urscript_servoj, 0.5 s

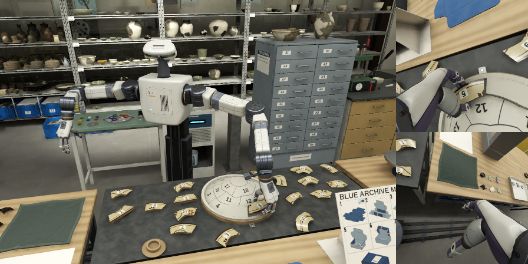R joints 64 79 -60 116 77 -82 36, 448 -370 206, -34 0 -94, 94 0 -34, 96, tips 15 -12 123, 23 106 124, 6 106 125, -10 40 66, -21 39 60. L joints 66 77 -85 65 84 -64 46, 457 644 55, -27 -34 -90, -50 -75 44, 43, tips 15 -17 124, 24 -74 125, 7 -75 125, -10 -43 56, -22 -42 51. Torso joints 770. Base. Camera 1478 727 849, -86 -31 -40, -34 94 -2
servoj([1.1200, 1.3781, -1.0532, 2.0318, 1.3508, -1.4383, 0.6354]) # right
rq_move(0) # right
set_thumb([0.015, -0.012, 0.123]) # right
set_index([0.023, 0.106, 0.124]) # right
set_middle([0.006, 0.106, 0.125]) # right
set_ring([-0.010, 0.040, 0.066]) # right
set_little([-0.021, 0.039, 0.060]) # right
servoj([1.1444, 1.3503, -1.4885, 1.1333, 1.4587, -1.1108, 0.7965]) # left
rq_move(142) # left
set_thumb([0.015, -0.017, 0.124]) # left
set_index([0.024, -0.074, 0.125]) # left
set_middle([0.007, -0.075, 0.125]) # left
set_ring([-0.010, -0.043, 0.056]) # left
set_little([-0.022, -0.042, 0.051]) # left
set_torso([0.770])
set_base([0.000, 0.000, 0.0000])

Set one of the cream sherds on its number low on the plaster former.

set_ring([-0.010, 0.041, 0.066]) # right
servoj([1.1437, 1.3462, -1.4873, 1.1368, 1.4558, -1.1090, 0.7912]) # left
rq_move(181) # left
set_thumb([0.015, -0.026, 0.123]) # left
set_index([0.023, -0.070, 0.124]) # left
set_middle([0.007, -0.071, 0.124]) # left
set_little([-0.021, -0.041, 0.051]) # left
